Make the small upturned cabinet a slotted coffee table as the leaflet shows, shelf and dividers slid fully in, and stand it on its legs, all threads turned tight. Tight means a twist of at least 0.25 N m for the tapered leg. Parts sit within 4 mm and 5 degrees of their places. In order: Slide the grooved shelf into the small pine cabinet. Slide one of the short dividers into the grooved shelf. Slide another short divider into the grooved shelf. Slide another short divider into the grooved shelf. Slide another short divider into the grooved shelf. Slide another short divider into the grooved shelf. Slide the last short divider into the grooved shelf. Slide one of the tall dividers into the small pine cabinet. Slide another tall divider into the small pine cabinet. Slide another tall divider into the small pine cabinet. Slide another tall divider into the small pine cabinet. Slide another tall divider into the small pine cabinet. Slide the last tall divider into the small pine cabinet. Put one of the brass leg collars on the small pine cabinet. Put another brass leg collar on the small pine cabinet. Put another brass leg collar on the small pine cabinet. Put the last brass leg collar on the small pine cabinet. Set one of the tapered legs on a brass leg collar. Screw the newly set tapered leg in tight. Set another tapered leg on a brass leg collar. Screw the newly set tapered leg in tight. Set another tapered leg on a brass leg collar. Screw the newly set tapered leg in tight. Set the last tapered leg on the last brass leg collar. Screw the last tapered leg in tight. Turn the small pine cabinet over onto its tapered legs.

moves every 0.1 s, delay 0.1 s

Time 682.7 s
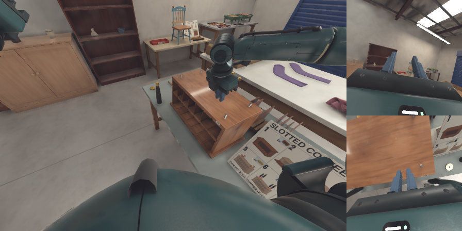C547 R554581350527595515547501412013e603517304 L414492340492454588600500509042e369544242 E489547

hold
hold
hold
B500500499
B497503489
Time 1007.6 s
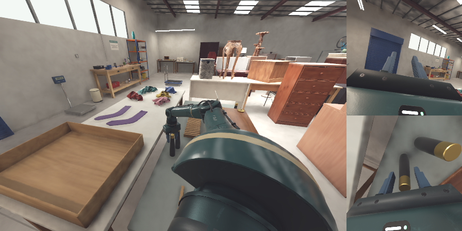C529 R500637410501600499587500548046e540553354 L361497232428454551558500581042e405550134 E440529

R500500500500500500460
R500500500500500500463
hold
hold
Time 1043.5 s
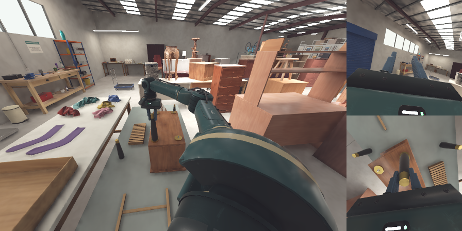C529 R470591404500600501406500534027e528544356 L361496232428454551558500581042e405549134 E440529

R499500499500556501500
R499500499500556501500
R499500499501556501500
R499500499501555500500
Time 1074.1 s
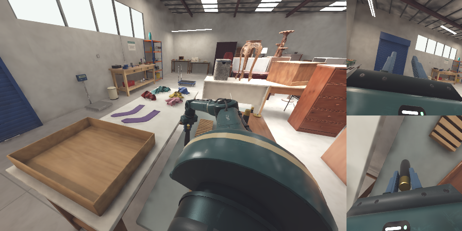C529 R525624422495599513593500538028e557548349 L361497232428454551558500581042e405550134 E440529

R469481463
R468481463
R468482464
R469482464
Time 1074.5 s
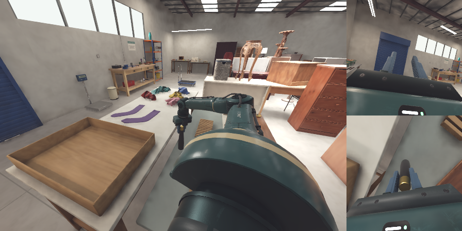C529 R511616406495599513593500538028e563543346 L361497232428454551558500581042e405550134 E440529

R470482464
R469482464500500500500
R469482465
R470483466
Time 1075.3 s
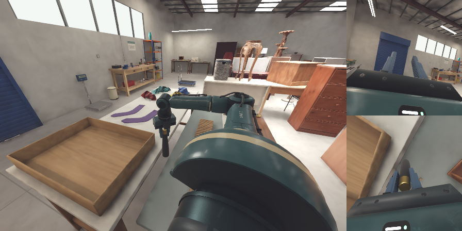C529 R487603379495599513593500538028e561544348 L361497232428454551558500581042e405550134 E440529

hold
hold
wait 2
R501499500
R501495500e500496500 L500496500e500496500
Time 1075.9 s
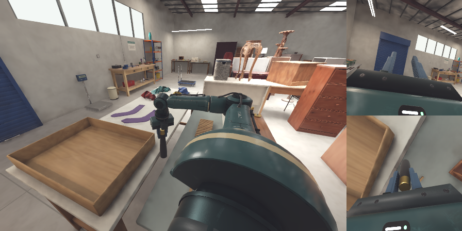C529 R486602378494599512593500538028e560544348 L361497232428454551558500581042e405550134 E440529

R500487500e500488500 L500488500e500488500
R500480500e499481500 L500480500e500481500
R500475500e500479500 L500475500e499478501
R500475500e500480500 L500475500e499478501
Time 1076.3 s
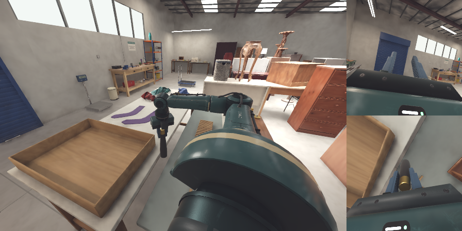C529 R486601378494599512593500538028e560543348 L361497232428454551558500581042e405549135 E440529

R500478500e500480500 L500478500e500480500
R500480500e500480500 L500481499e500481500
R500480500e500480500 L500481500e500480500
R500480500e500480500 L500481500e500480500
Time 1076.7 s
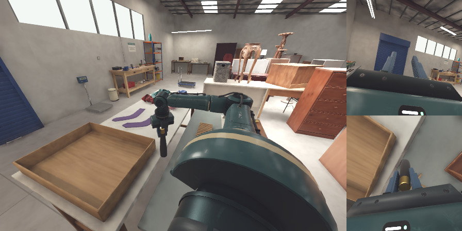C529 R486600378494599512593501538028e560543348 L361496232428454551558500581042e405549135 E440529

R500484500e500480500 L500483500e501481499
R500490500e499484500 L500490500e502486498
hold
hold
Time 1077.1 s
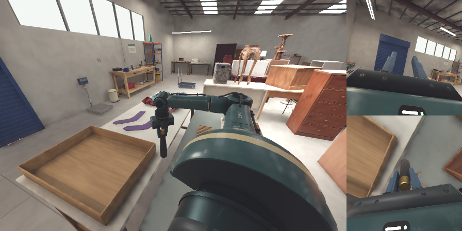C529 R486602378495599512593500538028e560544348 L361498232428454551558500581042e405550134 E440529

hold
hold
R500499499
B499500500
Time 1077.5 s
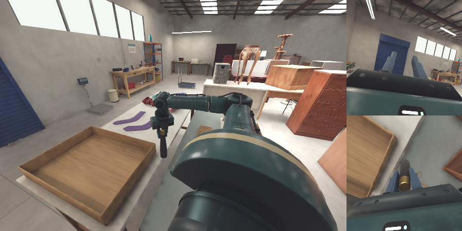C529 R486602378494599512593500538028e560544348 L361498232428454551558500581042e405550134 E440529

B494499500
B488499500
B481499500
L502499498 B475498500
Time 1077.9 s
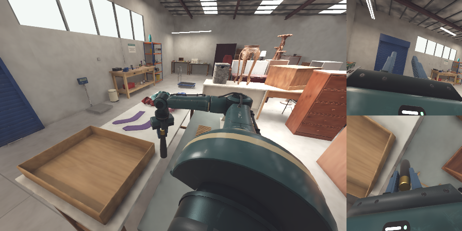C529 R486602378495599512593500538028e560544348 L361498232428454551558500581042e405550134 E440529

B470497500
B465496499
B459496499
B453496500
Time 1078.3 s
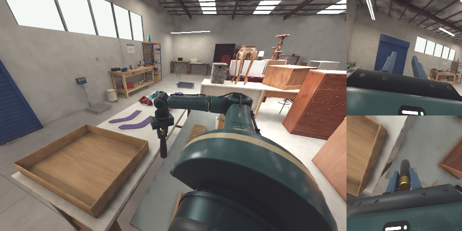C529 R486602377495599512593500538028e561544348 L361498232428454551558500581042e406550134 E440529

B448496500
B444495499
B441495499
B437494500
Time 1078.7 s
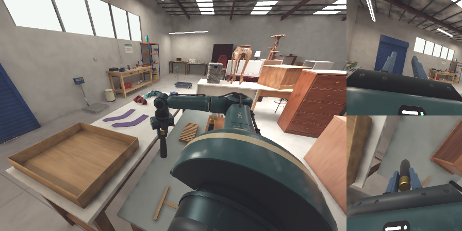C529 R486602378495599512593500538028e561544348 L361498232428454551558500581042e406550134 E440529

B435494500
B432494499
B430494499
B429493499
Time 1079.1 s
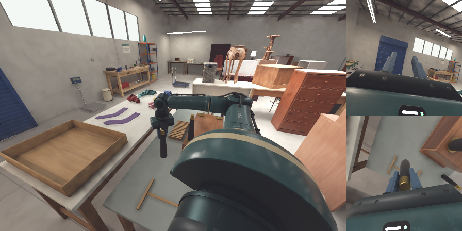C529 R486602378494599512593500538028e560544348 L361498232428454551558500581042e406550134 E440529

B428493499
B427494499
B427494500
B427493500
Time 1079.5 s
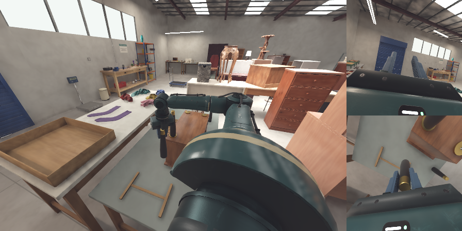C529 R486602378494599512593500538028e560544348 L361498232428454551558500581042e405550134 E440529

B429493499
B431494499
B433494500
B437494500
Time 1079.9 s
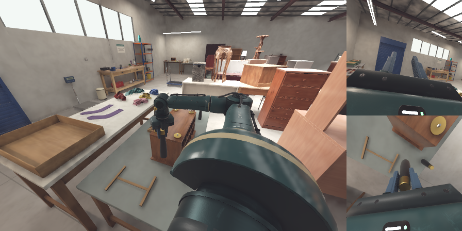C529 R486602378494599512593501538028e560544348 L361497232428454551558500581042e405550134 E440529

B440495499
B443495499
B447495500
B452496500
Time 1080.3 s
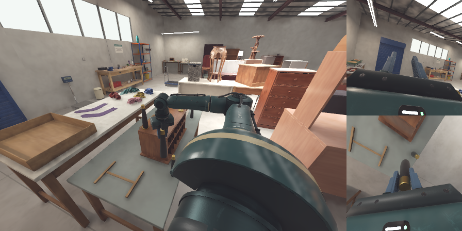C529 R486602378494599512593501538028e560544348 L361497232428454551558500581042e405550134 E440529

B457496499
B463497499
B469497500
B474498500
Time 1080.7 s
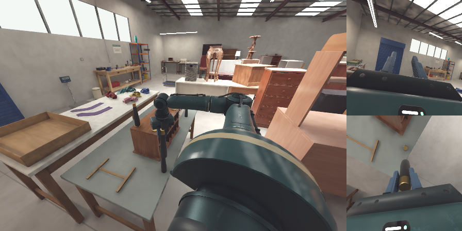C529 R486602378494599512593501538028e560544348 L361497232428454551558500581042e405550134 E440529

B480498500
B486499500
B492499500
hold
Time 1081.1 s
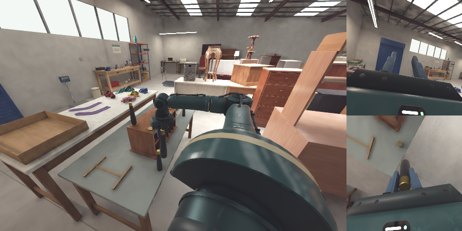C529 R486602378494599512593501538028e560544348 L361497232428454551558500581042e405550134 E440529

B500498500
B501495501
B500493501
B499490501
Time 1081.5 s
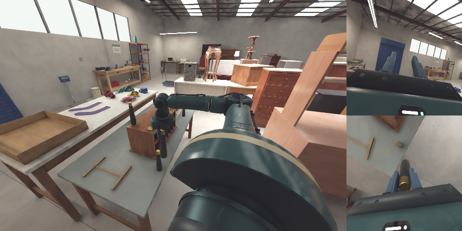C529 R486602378495599512593500538028e560544348 L361498232428454551558500581042e406550134 E440529

B499488502
B499485503
B500483503
B500480503
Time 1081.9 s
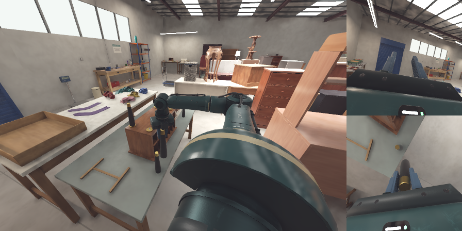C529 R486602378494599512593500538028e560544348 L361498232428454551558500581042e405550134 E440529

B500478503
B499476504
B499474504
B499473504
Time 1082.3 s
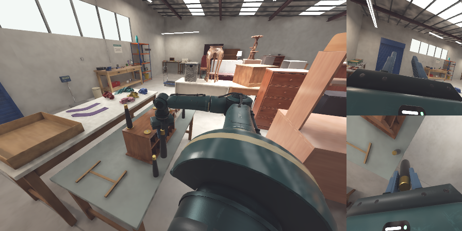C529 R486602378494599512593500538028e560544348 L361498232428454551558500581042e405550134 E440529

B500471504
B500469505
B499467505
B499466506
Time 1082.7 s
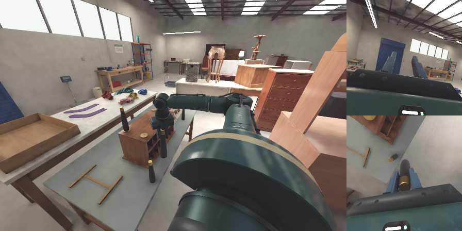C529 R486602378495599512593500538028e561544348 L361498232428454551558500581042e406550134 E440529

B499464506
B499463506
B499463505
B500462506
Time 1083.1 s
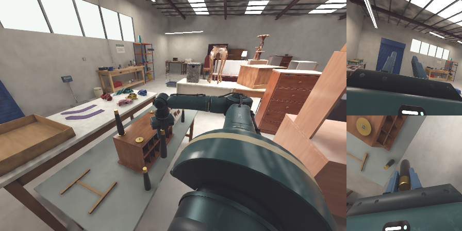C529 R486602378494599512593500538028e560544348 L361497232428454551558500581042e405550134 E440529

B500461506
B499460506
B499460506
B499460507
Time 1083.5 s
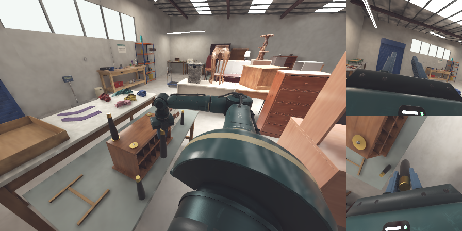C529 R486602378494599512593500538028e560544348 L361497232428454551558500581042e405550134 E440529

B499460507
B499460506
B500461506
B500461506
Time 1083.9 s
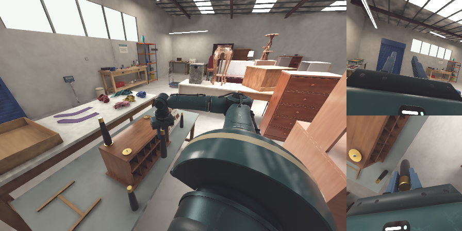C529 R486602378494599512593501538028e560544348 L361497232428454551558500581042e405550134 E440529

B499462506
B499463506
B499463506
B499464505
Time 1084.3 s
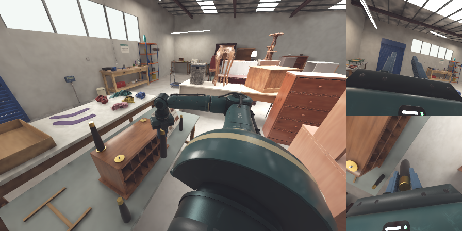C529 R486602378494599512593500538028e560544348 L361497232428454551558500581042e405550134 E440529

B499466505
B500468505
B500469505
B499471505
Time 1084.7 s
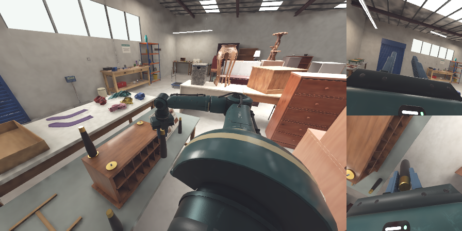C529 R486602378494599512593500538028e560544348 L361498232428454551558500581042e405550134 E440529

B499473504
B500474504
B500476504
B499479503
